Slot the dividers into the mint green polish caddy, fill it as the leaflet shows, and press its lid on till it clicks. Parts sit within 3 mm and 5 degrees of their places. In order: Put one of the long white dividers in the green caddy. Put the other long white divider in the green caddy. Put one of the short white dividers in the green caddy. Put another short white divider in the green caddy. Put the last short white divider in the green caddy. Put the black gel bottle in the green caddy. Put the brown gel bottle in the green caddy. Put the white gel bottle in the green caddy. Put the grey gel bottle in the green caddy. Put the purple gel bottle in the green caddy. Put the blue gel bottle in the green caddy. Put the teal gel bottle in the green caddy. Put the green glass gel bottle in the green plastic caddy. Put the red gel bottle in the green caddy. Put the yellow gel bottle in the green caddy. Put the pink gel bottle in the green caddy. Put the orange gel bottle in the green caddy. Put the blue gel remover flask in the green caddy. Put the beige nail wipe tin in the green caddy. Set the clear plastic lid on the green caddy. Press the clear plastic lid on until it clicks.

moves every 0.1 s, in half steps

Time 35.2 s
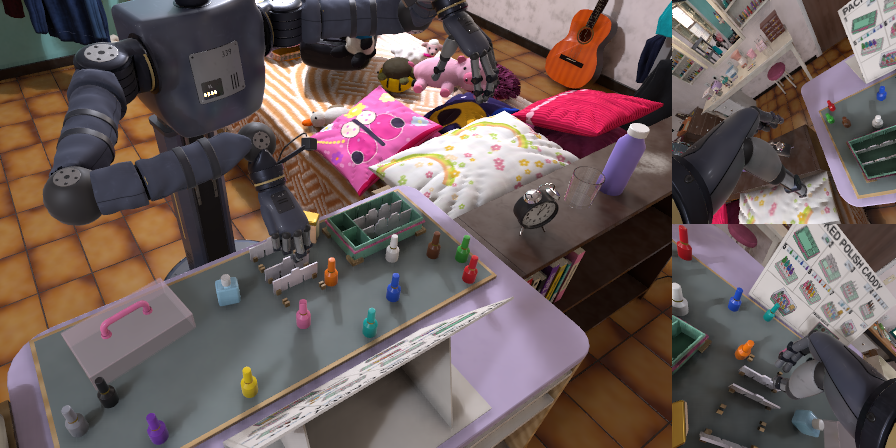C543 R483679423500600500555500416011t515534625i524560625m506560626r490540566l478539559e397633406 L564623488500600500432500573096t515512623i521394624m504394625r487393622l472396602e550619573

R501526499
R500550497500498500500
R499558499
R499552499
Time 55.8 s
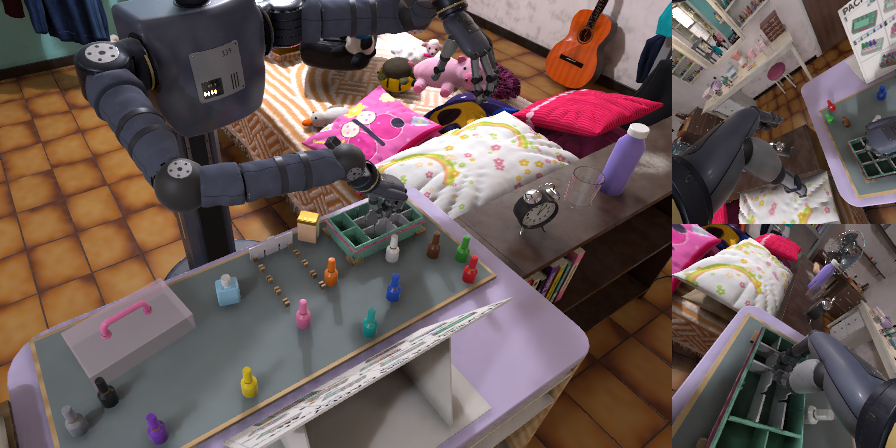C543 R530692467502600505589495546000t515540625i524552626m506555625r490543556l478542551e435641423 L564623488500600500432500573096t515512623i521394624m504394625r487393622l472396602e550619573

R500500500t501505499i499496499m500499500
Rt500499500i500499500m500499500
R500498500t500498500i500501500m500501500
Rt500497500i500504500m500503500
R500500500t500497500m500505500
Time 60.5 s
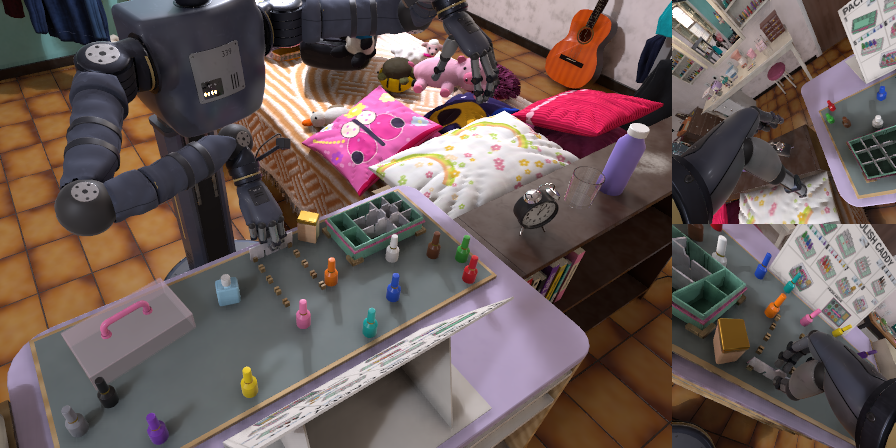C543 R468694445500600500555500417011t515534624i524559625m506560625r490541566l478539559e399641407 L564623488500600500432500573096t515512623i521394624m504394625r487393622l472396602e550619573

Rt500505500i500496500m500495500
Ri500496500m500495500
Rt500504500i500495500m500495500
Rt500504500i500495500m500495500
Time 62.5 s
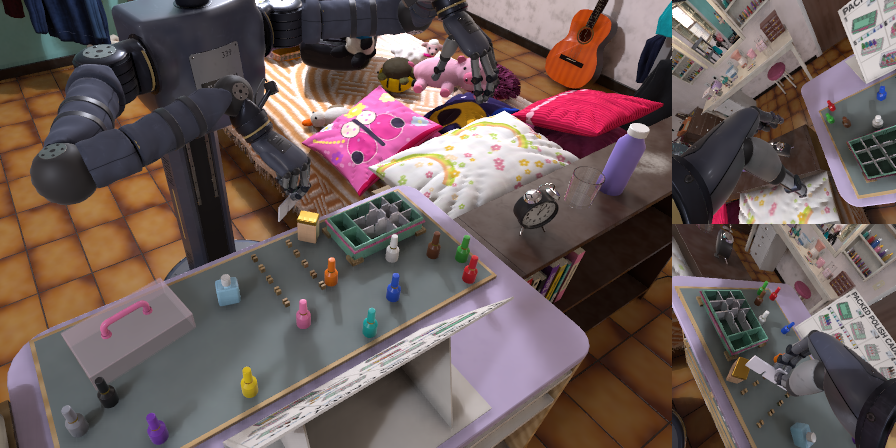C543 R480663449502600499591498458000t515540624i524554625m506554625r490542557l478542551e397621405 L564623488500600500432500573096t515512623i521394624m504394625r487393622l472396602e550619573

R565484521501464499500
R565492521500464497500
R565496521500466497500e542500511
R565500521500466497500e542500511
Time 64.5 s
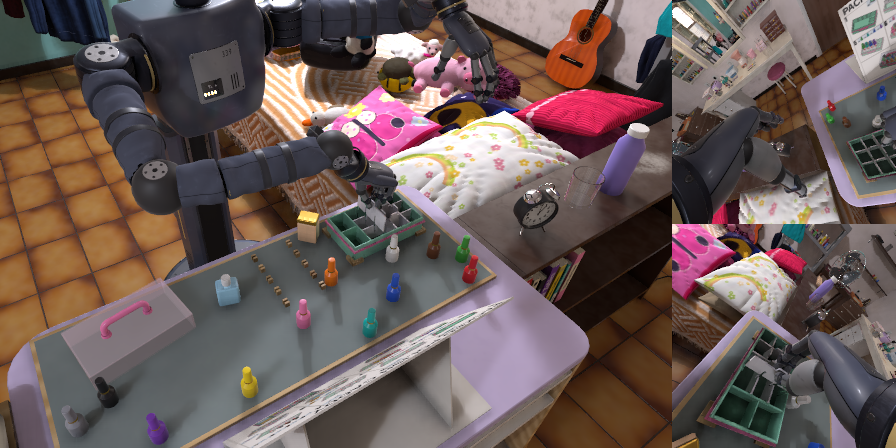C543 R523681462505600503583494555000t515540624i524554625m506554625r490543556l478542551e428637417 L564623488500600500432500573096t515512623i521394624m504394625r487393622l472396602e550619573

hold
R496500499498498493500
R493500499498494487500
R494500500498496490500
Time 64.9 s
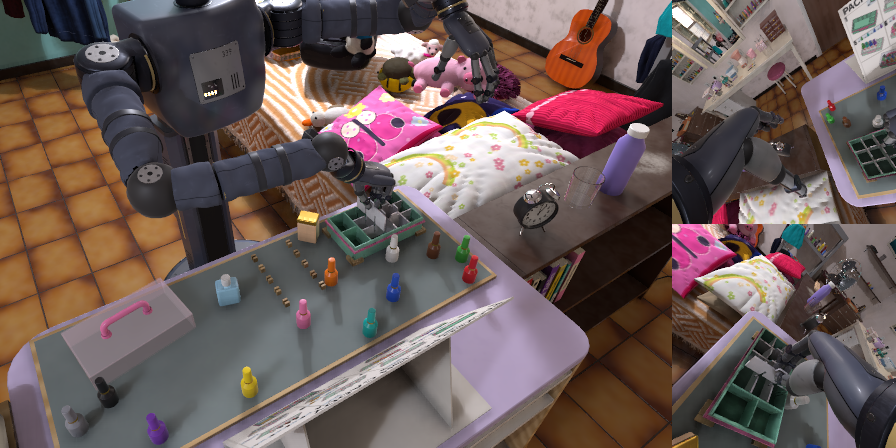C543 R522681462511599502581490557000t515539624i524554625m506554625r490543556l478542551e425638416 L564623488500600500432500573096t515512623i521394624m504394625r487393622l472396602e550619573

R497500500
hold
hold
hold
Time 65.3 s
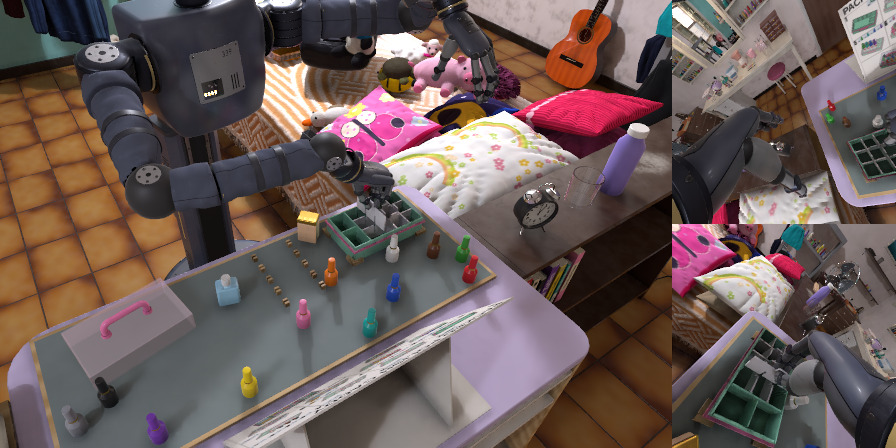C543 R522681462511599502581490557000t515539624i524554625m506554625r490543556l478542551e425638416 L564623488500600500432500573096t515512623i521394624m504394625r487393622l472396602e550619573

hold
R500504503499500499500
R500506506496498496500
R499508504
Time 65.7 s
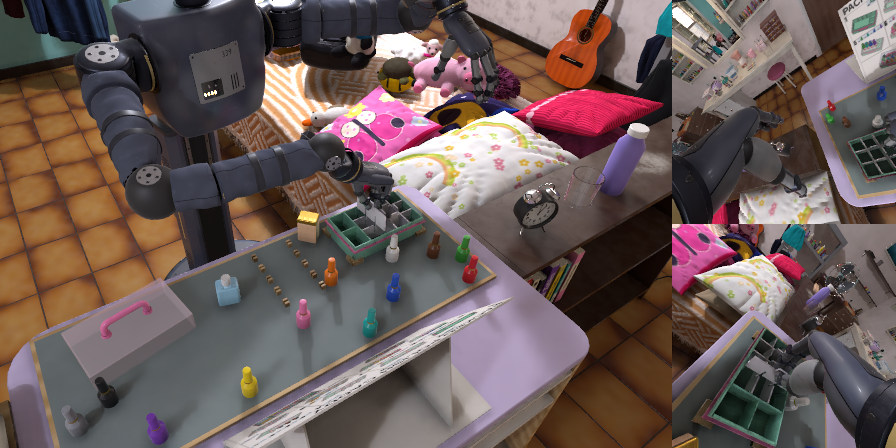C543 R522682463513599500581489558000t515539624i524554625m506554625r490543556l478542551e425639416 L564623488500600500432500573096t515512623i521394624m504394625r487393622l472396602e550619573

R499506501499500499500e499496499
R497504503
R497502503
R500504500506500503500
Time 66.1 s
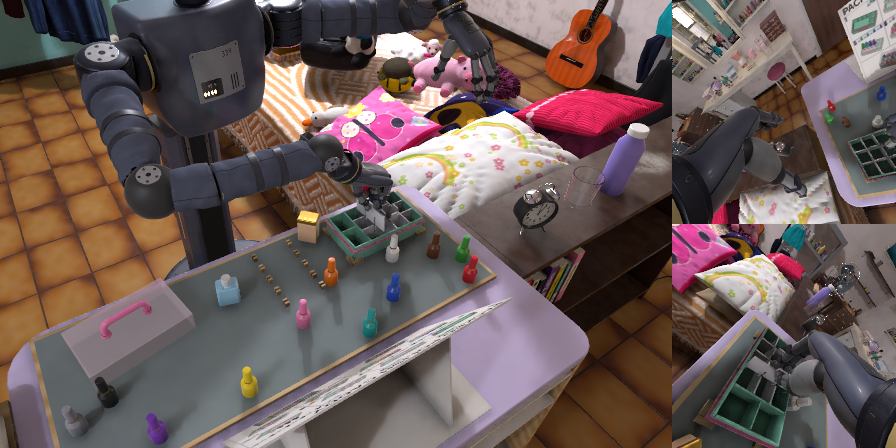C543 R522683463513599500581489558000t515539624i524554625m506553625r490543556l478542551e425638416 L564623488500600500432500573096t515512623i521394624m504394625r487393622l472396602e550619573

R503506497510500507500
R504508496510500507500
R503508494509500505500
R501506496
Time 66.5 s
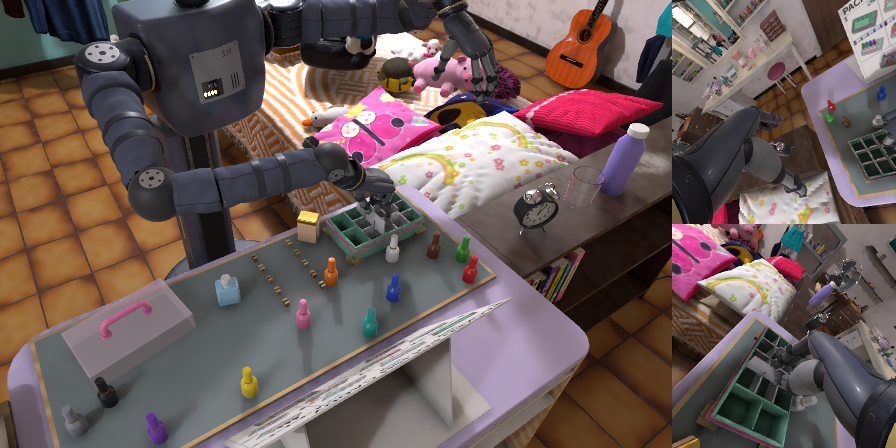C543 R522685462509599507581489557000t515539624i524554625m506553625r490543556l478542551e425640417 L564623488500600500432500573096t515512623i521394624m504394625r487393622l472396602e550619573

hold
hold
R500514500
R500528500
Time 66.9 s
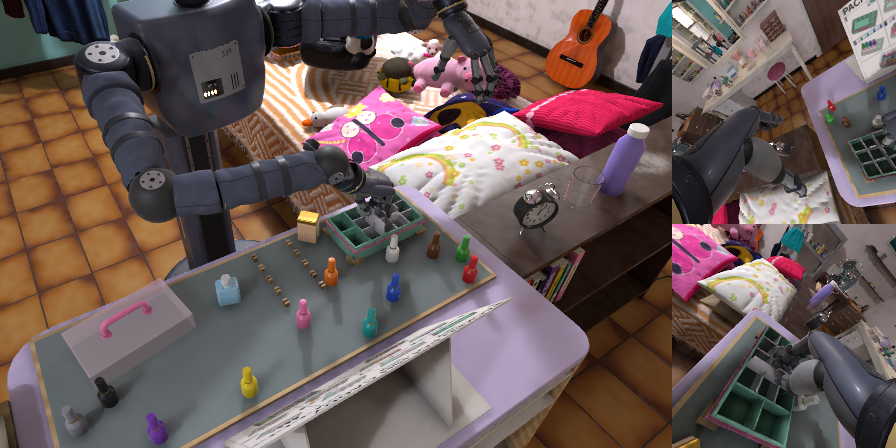C543 R523687462509599507581489557000t515539624i524554625m506553625r490543556l478542551e425641417 L564623488500600500432500573096t515512623i521394624m504394625r487393622l472396602e550619573

R500532500
R500528500
R500522500
R500514500
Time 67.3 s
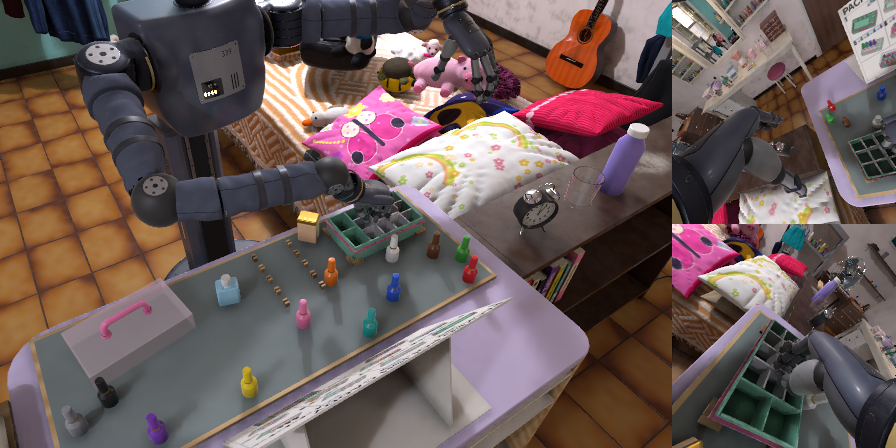C543 R523692462509599508581489557000t515539624i524554625m506553625r490543556l478542551e425645418 L564623488500600500432500573096t515512623i521394624m504394625r487393622l472396602e550619573

R500506500
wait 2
R500500500t500504499i499498499m500498499
Rt500501500i500501500m500500501
Rt500498500i500502500m500502500
Rt500497500i500503500m500503500
Rt500496500i500504500m500504499
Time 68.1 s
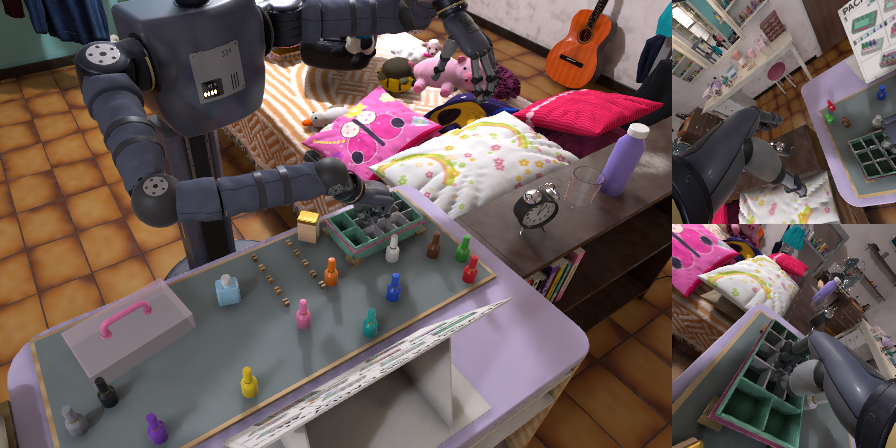C543 R523693462509599507581489557003t514537624i524556625m506555625r490543556l478542551e425645418 L564623488500600500432500573096t515512623i521394624m504394625r487393622l472396602e550619573

R500494500
R500474500m500503500r500498503l500499501
R496452496i500501500e497470489
R478442480499504501500r500498503l500499501
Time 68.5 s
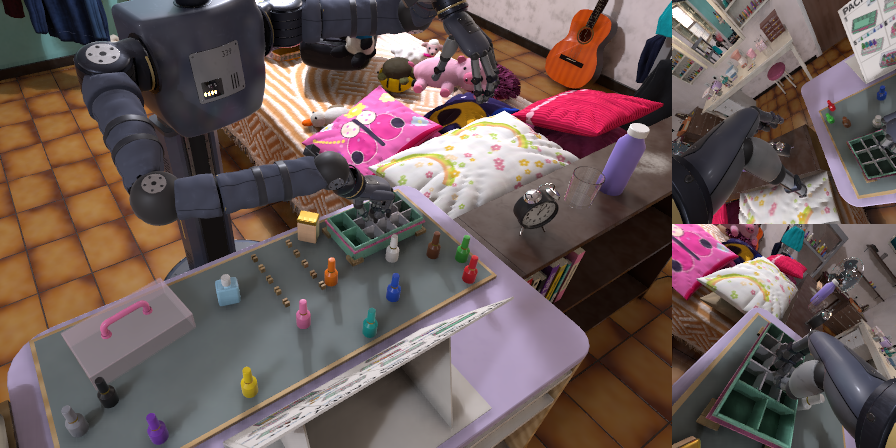C543 R522687462509599507581489557010t514535624i524559625m506559625r490541558l478541552e425642417 L564623488500600500432500573096t515512623i521394624m504394625r487393622l472396602e550619573

R455442460499506501500r500498503l501498505
R436458442499508501500r500498503
R424476432500508503500r500500505l500499503
R423488428500508503500l500500502e411486468
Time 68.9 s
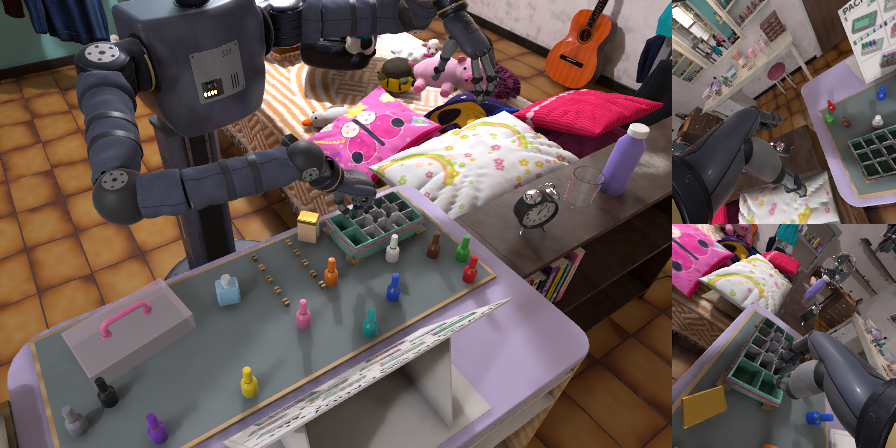C543 R510678450508600506585490552010t514535624i524559625m506559625r490539562l479539556e411637410 L564623488500600500432500573096t515512623i521394624m504394625r487393622l472396602e550619573

R423494428500508503500r500501503l500500502
R423498428499506504500
R421500429499506504500r500500501l501500502
R421500429499508501500
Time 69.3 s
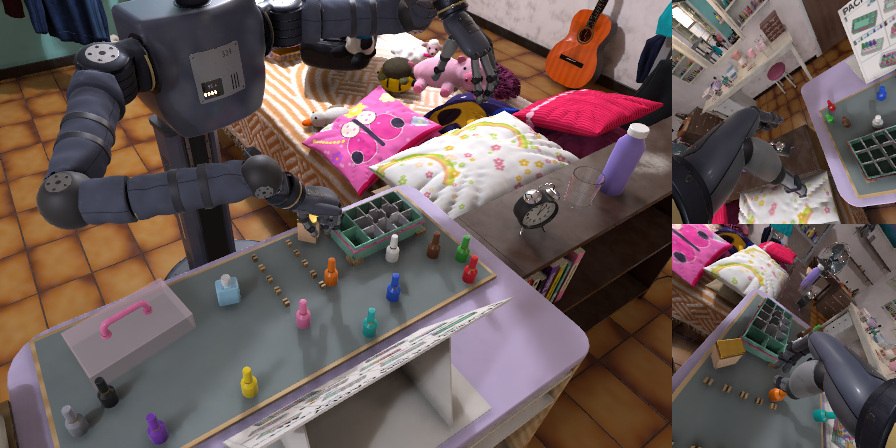C543 R493677435507600505588492548010t514535624i524559625m506559625r490540565l479539559e392636405 L564623488500600500432500573096t515512623i521394624m504394625r487393622l472396602e550619573

R423500428499508501500
R423500428500508503500e418486501
R423502428499508504500
R423500428497508503500
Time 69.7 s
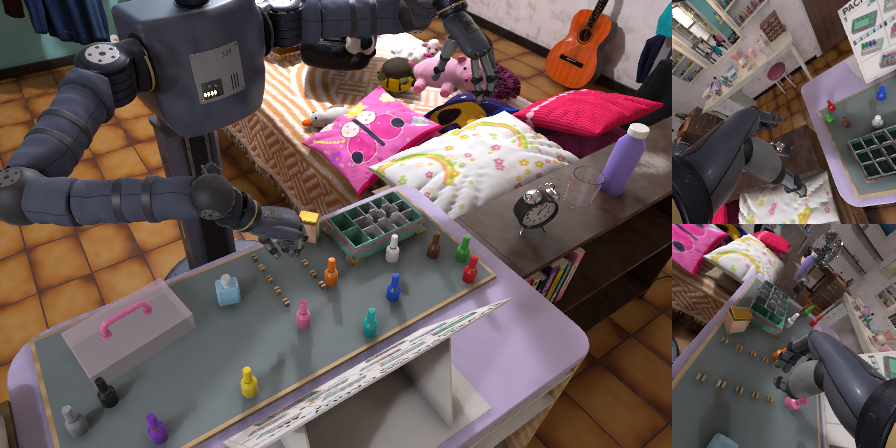C543 R475677419506600503591493542010t514535624i524559625m506559625r490540566l479539559e373634406 L564623488500600500432500573096t515512623i521394624m504394625r487393622l472396602e550619573

R423500428500508503500
R423500428500508503500
R423500428499508501500
R423500428497508503500
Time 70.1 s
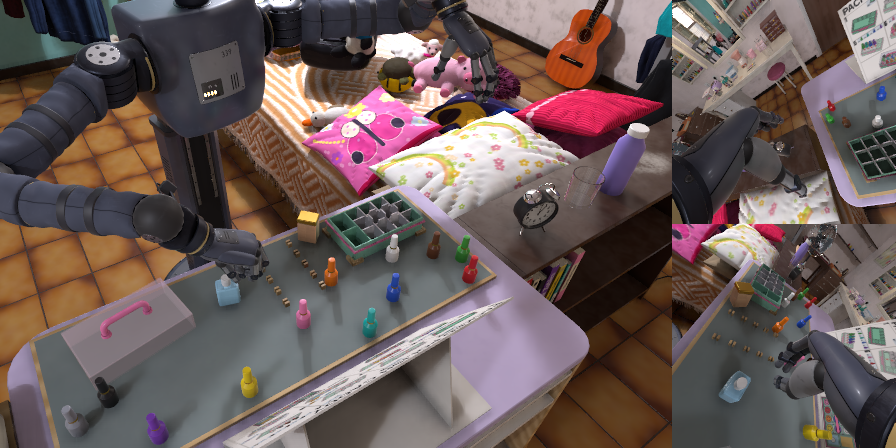C543 R458677403505600502593495536010t514535624i524559625m506559625r490540566l479539559e358632409 L564623488500600500432500573096t515512623i521394624m504394625r487393622l472396602e550619573

R423500428499508504500e453484517
R421500429500508503500e458486516
R423500428500508503500e460486518
R423500428500508503500
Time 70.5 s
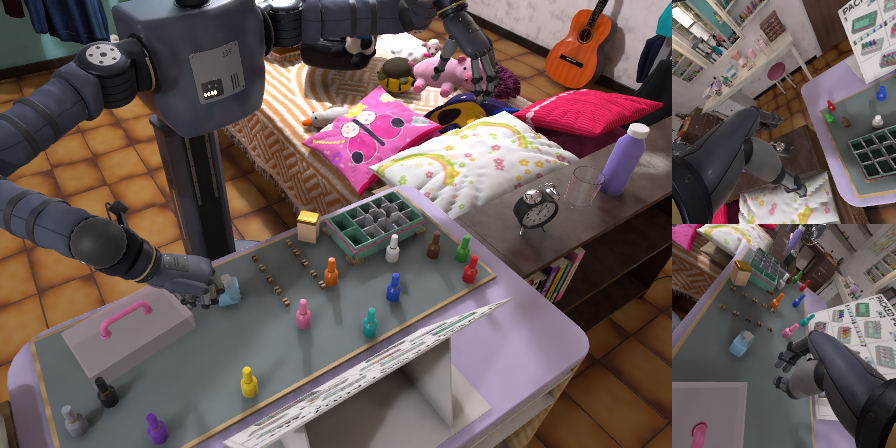C543 R441677387503600502595497530010t514535624i524559625m506559625r490540566l479539559e348629413 L564623488500600500432500573096t515512623i521394624m504394625r487393622l472396602e550619573

R423500428499508501500
R423500428497508503500
R423500428499508504500
R423502428500508503500
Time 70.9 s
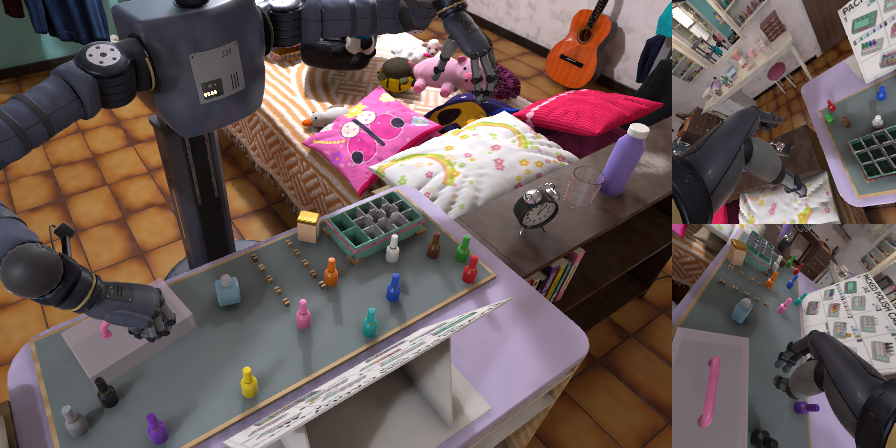C543 R424677371502600501597498524010t514535624i524559625m506559625r490540566l479539559e344628415 L564623488500600500432500573096t515512623i521394624m504394625r487393622l472396602e550619573

R424504429499508501500
R432508438497508503500
R445512450499506504500
R472508472
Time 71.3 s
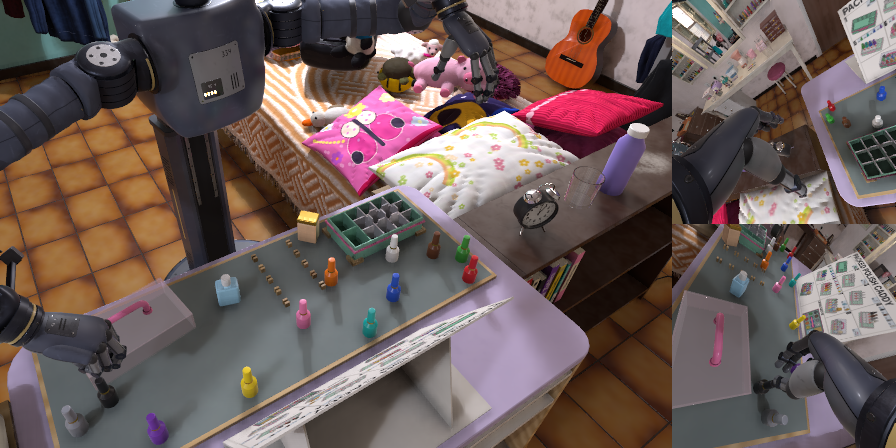C543 R409679357500600500598500519010t514535624i524559625m506559625r490540566l479539559e344629415 L564623488500600500432500573096t515512623i521394624m504394625r487393622l472396602e550619573

R492502490
hold
hold
hold
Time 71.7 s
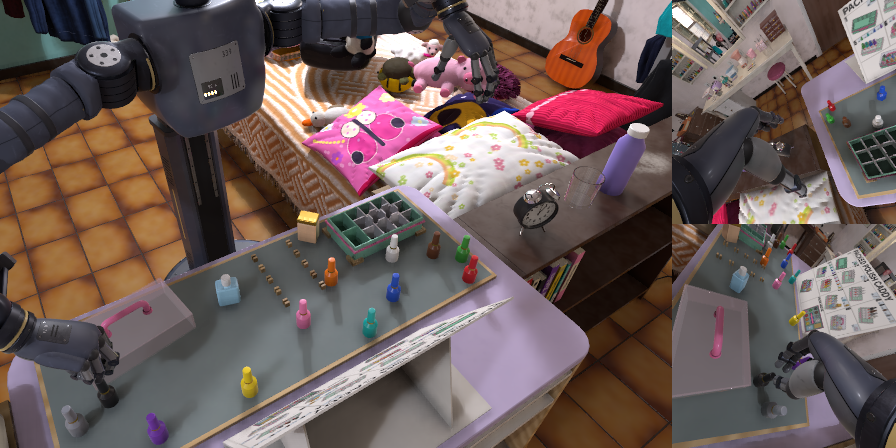C543 R408679356500600500598500519010t514535624i524559625m506559625r490540566l479539559e345629415 L564623488500600500432500573096t515512623i521394624m504394625r487393622l472396602e550619573

hold
R500508500t501496500i500504500m500504500
R500516500t501493500i500507500m500507500
R503520500
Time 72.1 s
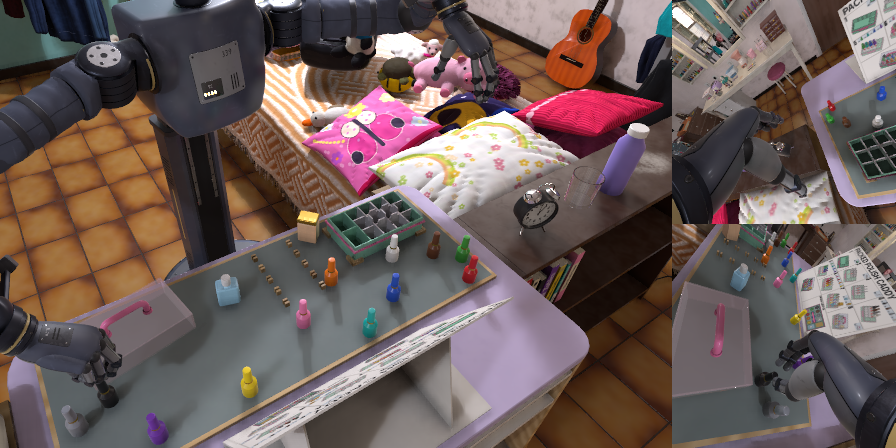C543 R408682356500600500598500519019t515530625i524564625m506564625r490540566l479539559e345630415 L564623488500600500432500573096t515512623i521394624m504394625r487393622l472396602e550619573

R501520499t500496500
R500524500
R500528500
R501524501
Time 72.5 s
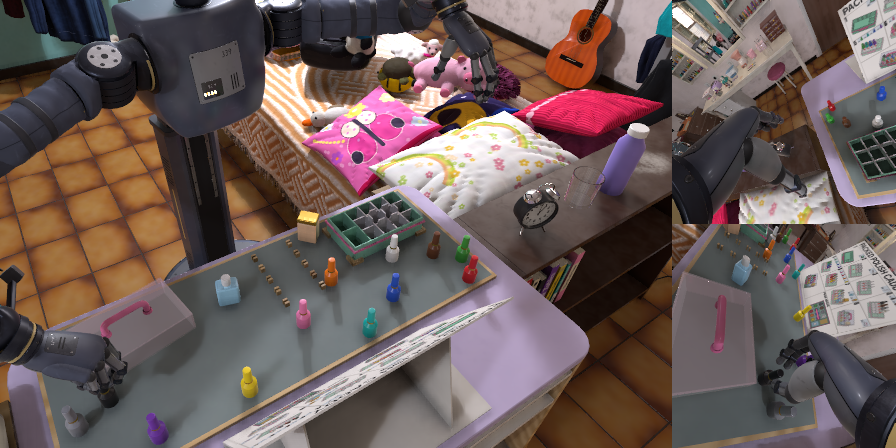C543 R408686356499600500598501519024t515528624i524566625m506566625r490540566l479539559e346631415 L564623488500600500432500573096t515512623i521394624m504394625r487393622l472396602e550619573

R501516501
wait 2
R500500500
hold
Rt500506500i500496500m500496500
Ri500495500m500495500
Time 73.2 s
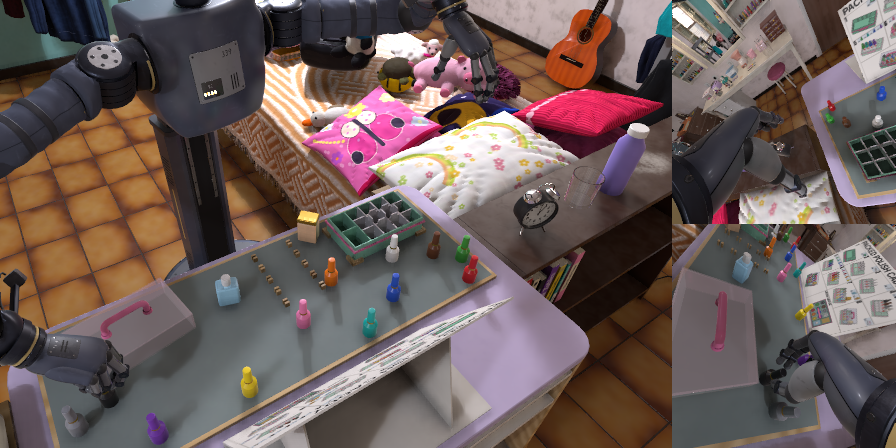C543 R408689356500600500598500519022t515528625i524565625m506566625r490540566l479539559e346632415 L564623488500600500432500573096t515512623i521394624m504394625r487393622l472396602e550619573

Rt500506500i500495500m500495500
Rt500505500i500495500m500495500
Rt500505500i500495500m500495500
Rt500505500i500495500m500495500
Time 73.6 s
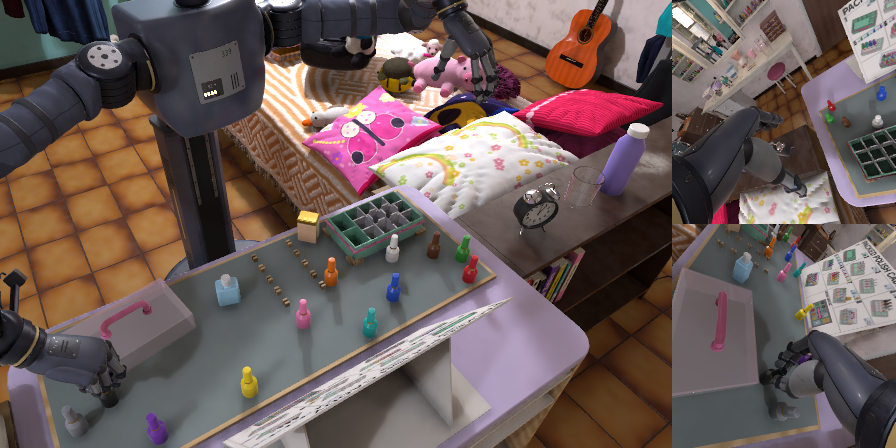C543 R408689356500600500598500519010t515535625i524559626m506559626r490540566l479539559e346632415 L564623488500600500432500573096t515512623i521394624m504394625r487393622l472396602e550619573

Rt500500499i500494500m500500499
Rt500503499i500499500m500498499
Rt500508497i499498498m500496498r500500499l500500499
Rt501511497r500500497l500500497
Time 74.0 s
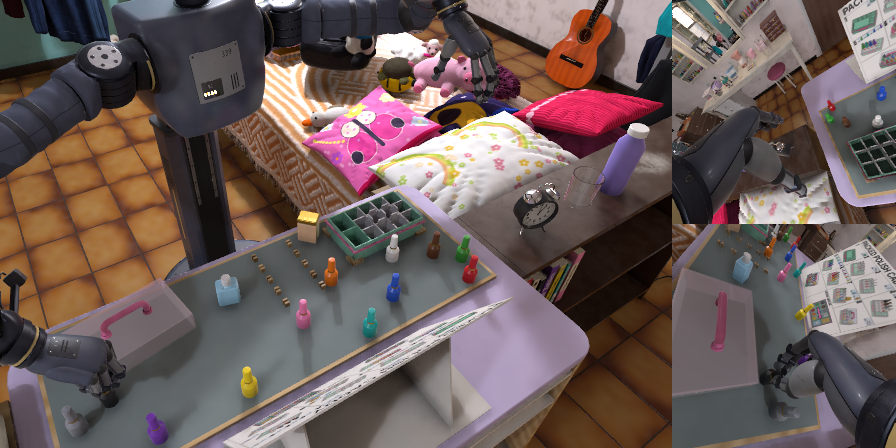C543 R408689356500600500598500519008t515535625i524556626m506558625r490540566l479539559e346632415 L564623488500600500432500573096t515512623i521394624m504394625r487393622l472396602e550619573

R500496500t501509498i499498499
R500484500t500507498r500500497
R501468501i499496499r500500497l500500498e494484503
R507444507t500507498l500501498
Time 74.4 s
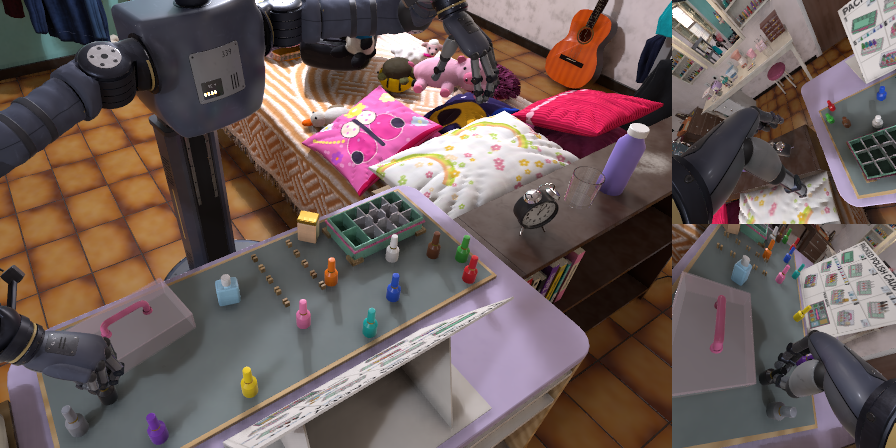C543 R408686356500600500598500519007t516536625i524557625m506559626r491540562l479539556e345630415 L564623488500600500432500573096t515512623i521394624m504394625r487393622l472396602e550619573

R516428515
R537430531r499501498l500501498
R559442548
R573458560
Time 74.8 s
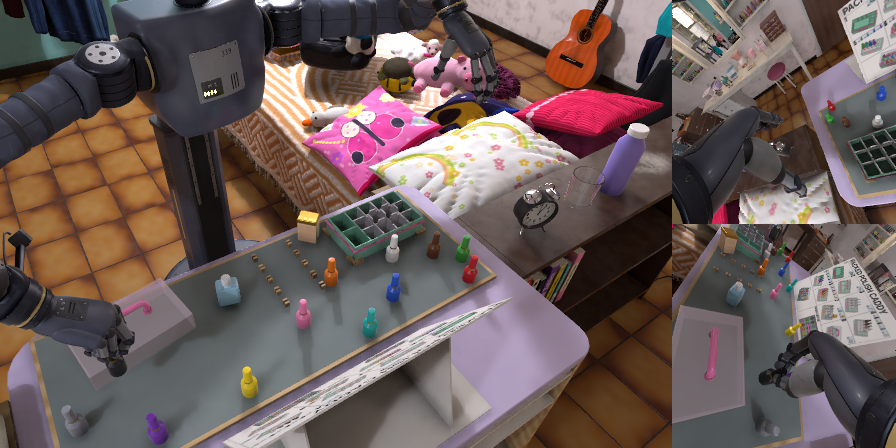C543 R414672361500600500598500519007t516536625i523557625m506559626r490540560l478540554e344627415 L564623488500600500432500573096t515512623i521394624m504394625r487393622l472396602e550619573

R578474562r500501499
R580486564501500499500
R581492565e517498491
R580496567e521498489
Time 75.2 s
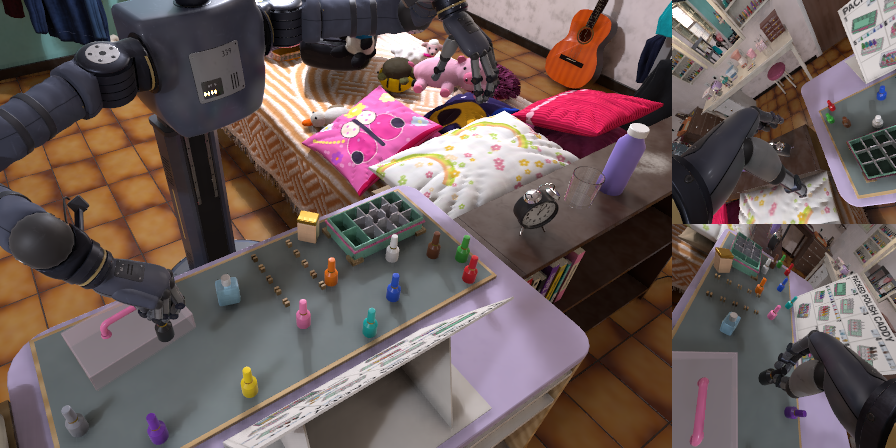C543 R431667374500600500598500519007t516536625i523557625m506559626r490541559l478540553e347627414 L564623488500600500432500573096t515512623i521394624m504394625r487393622l472396602e550619573

R580498567e529502486
R581500565e536506484
R583500567e540502482
R581500565500500497500e546502482
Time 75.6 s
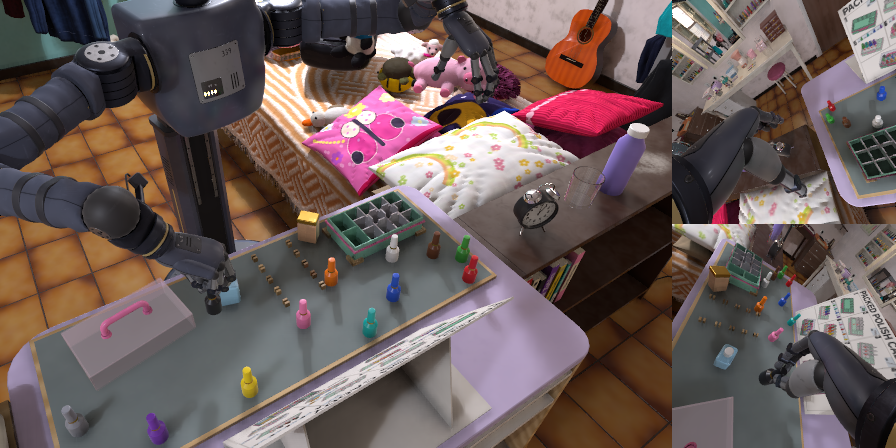C543 R451667391500600500598500519007t516536625i523557625m506559626r490541558l478540553e355627410 L564623488500600500432500573096t515512623i521394624m504394625r487393622l472396602e550619573

R581498565
R580498567
R580500567
R581500565
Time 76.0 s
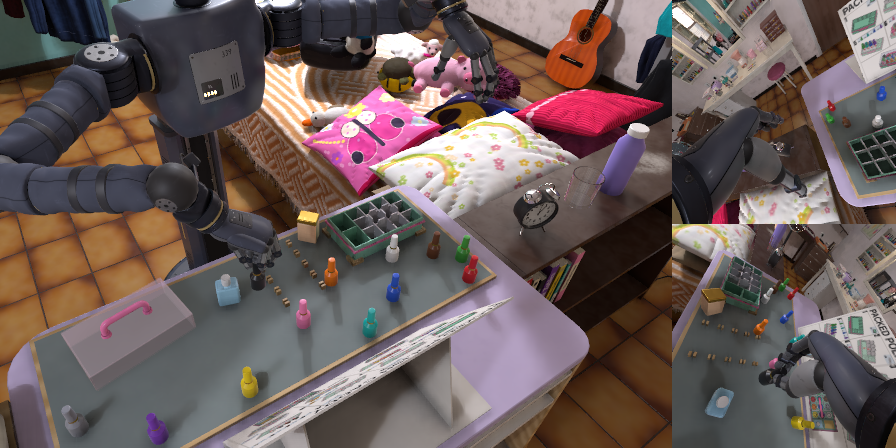C543 R469667405501600500598499519007t516536625i523557625m506559626r490541558l478540553e368628406 L564623488500600500432500573096t515512623i521394624m504394625r487393622l472396602e550619573

R581500565
R581500565e577498492
R580500567e582494496
R580498567
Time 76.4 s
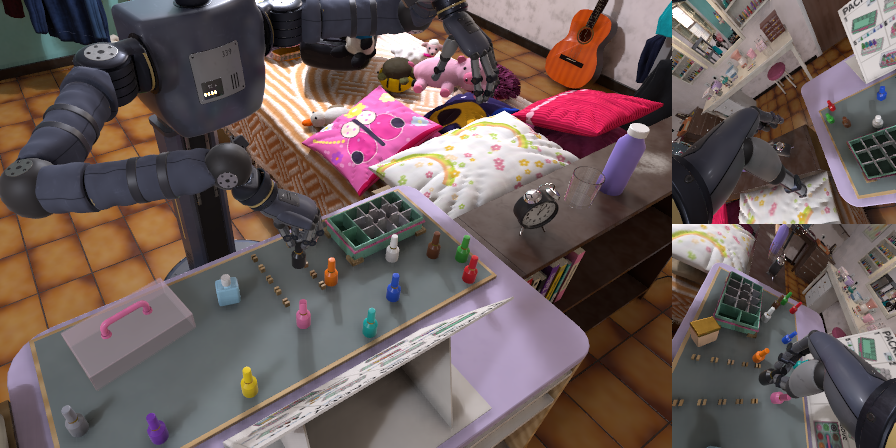C543 R487667419501600500598499519007t516536625i523557625m506559626r490541558l478540553e385628404 L564623488500600500432500573096t515512623i521394624m504394625r487393622l472396602e550619573

R580498567i500497499
R581498565
R581500565500500497500
R581500565t500508498m500495498r500501499e588496522
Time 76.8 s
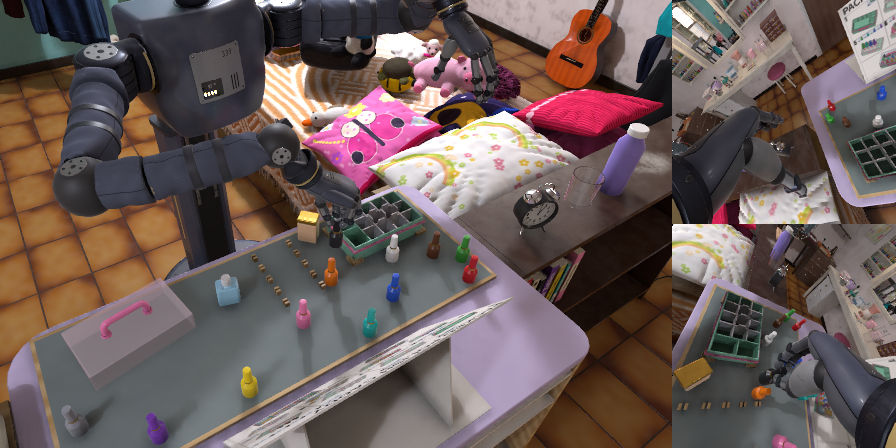C543 R503667432501600500598499519007t516536625i524557625m506559626r490541558l478540553e405629407 L564623488500600500432500573096t515512623i521394624m504394625r487393622l472396602e550619573

R580500567t500509497i499496499l500501499e588492528
R580498567m499494498r500501498e590494535
R580500567l500501498e586492539
R580500564
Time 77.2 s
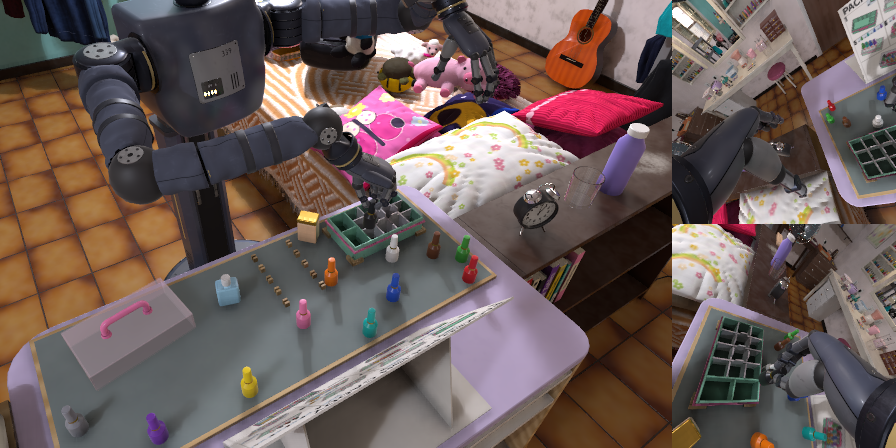C543 R523667448501600500598499519006t516536624i524557626m506558626r490542557l478541552e425627414 L564623488500600500432500573096t515512623i521394624m504394625r487393622l472396602e550619573

R580500564
R580504567
R577510564
R562518551
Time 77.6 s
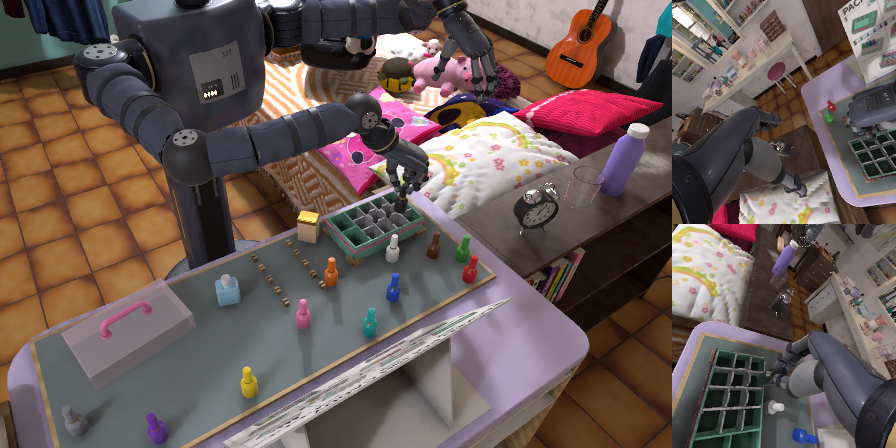C543 R541668463501600501598499519006t516536624i524557625m506558626r490543556l478542551e442627427 L564623488500600500432500573096t515512623i521394624m504394625r487393622l472396602e550619573

R541522535
R521516516
hold
hold
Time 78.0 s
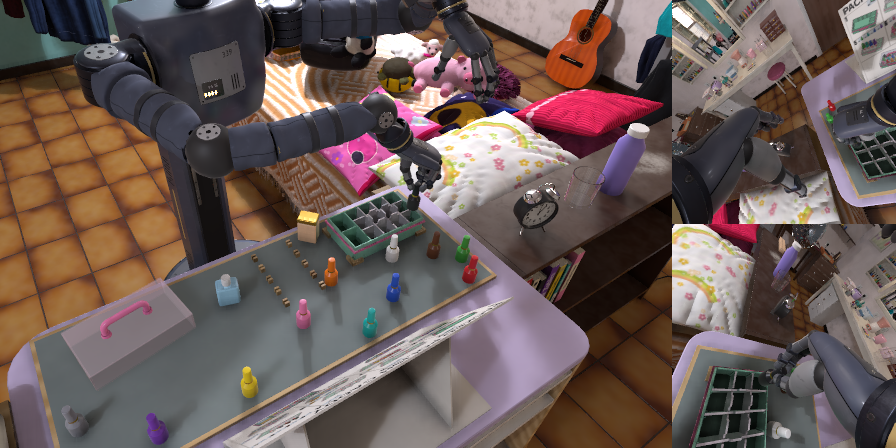C543 R547672467501600500598499519006t516536624i524557625m506558626r490543556l478542551e448629433 L564623488500600500432500573096t515512623i521394624m504394625r487393622l472396602e550619573

hold
hold
R497508500498500493500
R493518502498500490500e486506485
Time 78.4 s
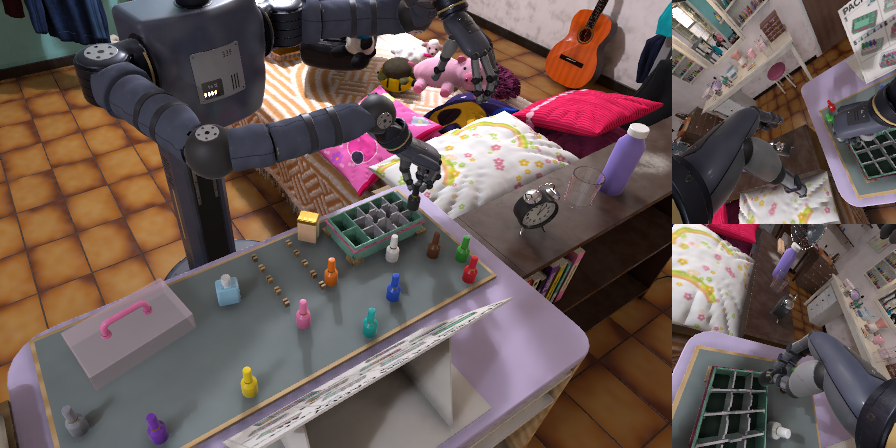C543 R546672467504600500598496519006t516536624i524557625m506558626r490543556l478542551e447629432 L564623488500600500432500573096t515512623i521394624m504394625r487393622l472396602e550619573

R492532500498500493500
R496544499
R500552500
R501552501
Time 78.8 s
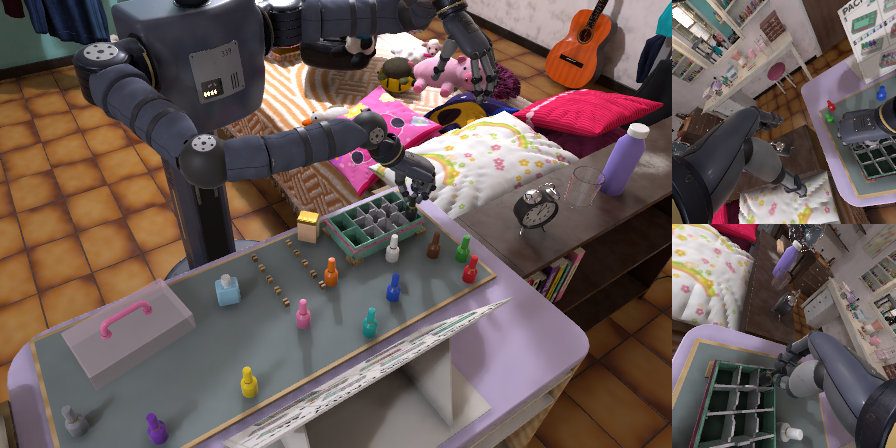C543 R545680467507600499598494519006t516536624i524557625m506558626r490543556l478542551e445634431 L564623488500600500432500573096t515512623i521394624m504394625r487393622l472396602e550619573

R500540500
R499524499
R499510501
R499504501
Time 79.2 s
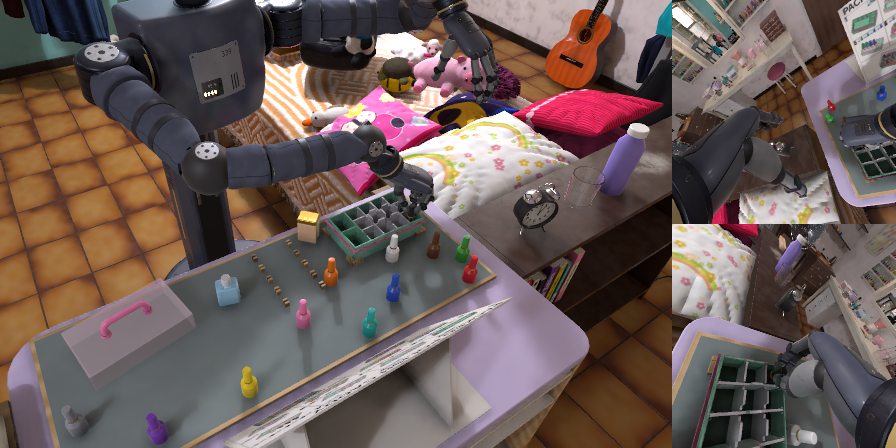C543 R546687467507600499598494519006t516536624i524557625m506558626r490543556l478542551e445637432 L564623488500600500432500573096t515512623i521394624m504394625r487393622l472396602e550619573

hold
Rt499508497r500501499
Rt499506498i499497499m500496498
R499500499t500502500i500499500m500499500r499500500
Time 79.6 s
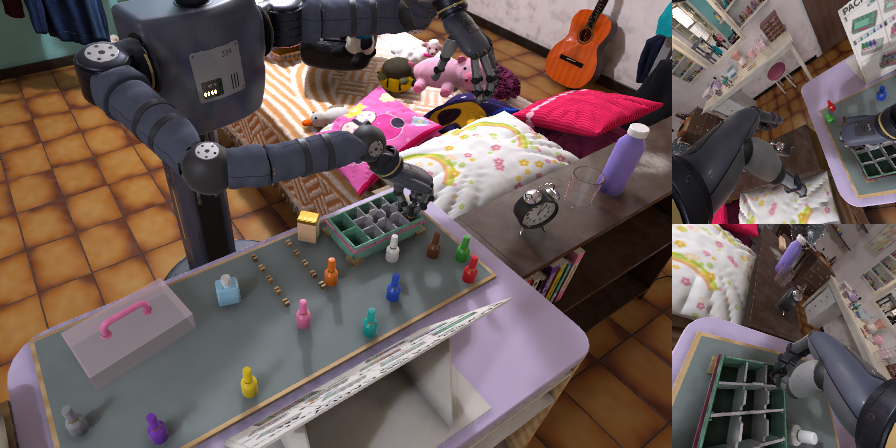C543 R546687467507600499598494519006t515536624i524556625m506558626r490543556l478542551e445637432 L564623488500600500432500573096t515512623i521394624m504394625r487393622l472396602e550619573

R500498500t500499500i500501500m500501500r500499501
Rt500498500i500502500m500502500
Rt500497500i500504500m500503500
Rt500496500i500505500m500504500
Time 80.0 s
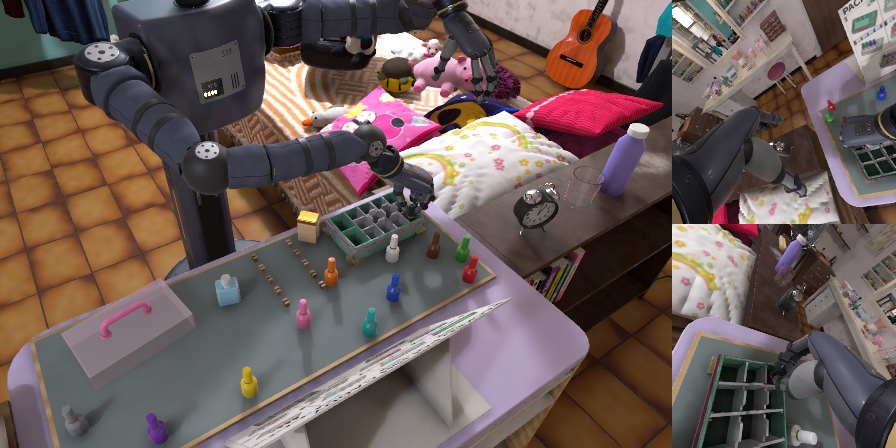C543 R546687467507600499598494519012t515533624i524559626m506561626r490542557l478542551e445637432 L564623488500600500432500573096t515512623i521394624m504394625r487393622l472396602e550619573

R499496499t500493500i500508500m500507500r500499502l501498504
R499480499r500498506l500499503
R501462499500502500500m501503500l501498506
R509456487500510503500t500499500
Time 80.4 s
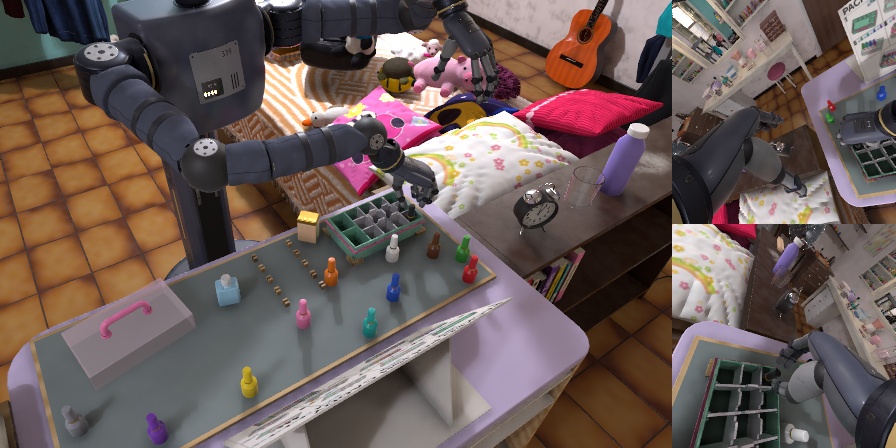C543 R546682467506600499598494518025t515527624i524566626m506567626r490540562l479540556e445635431 L564623488500600500432500573096t515512623i521394624m504394625r487393622l472396602e550619573

R518460471500518503500r500500502l501499504
R525476458502524504500r500500502e516472512
R530490449502526504500r500500502l500500502
R533498446502528504500r500500502
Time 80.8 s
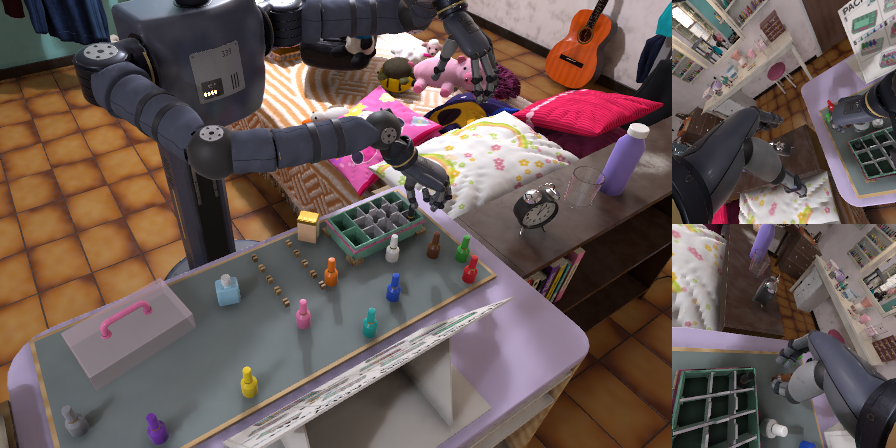C543 R551678459503600499600497502025t515527624i524567626m507567626r490540564l479539559e448630434 L564623488500600500432500573096t515512623i521394624m504394625r487393622l472396602e550619573

R534502447502528504500r500500502
R531506450500526503500
R526510456500524503500
R514510475501516501500
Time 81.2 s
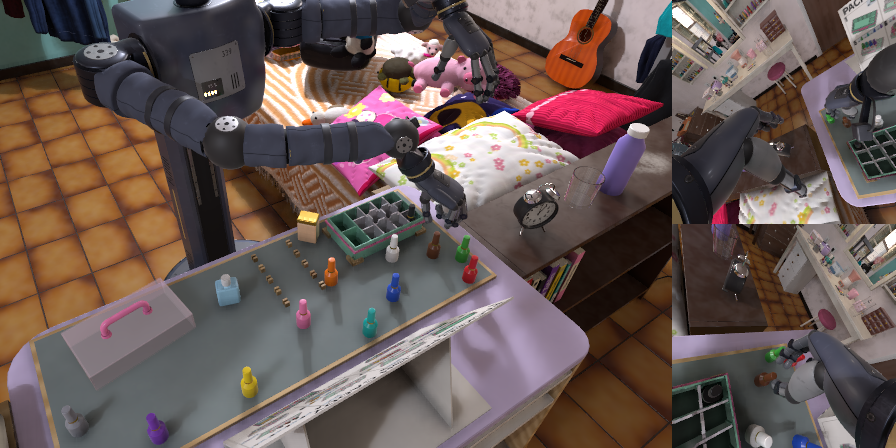C543 R558679447500600500598501481025t515527624i524567626m507567626r490540566l479539560e454630441 L564623488500600500432500573096t515512623i521394624m504394625r487393622l472396602e550619573

R504504493500506500500
hold
hold
hold
hold
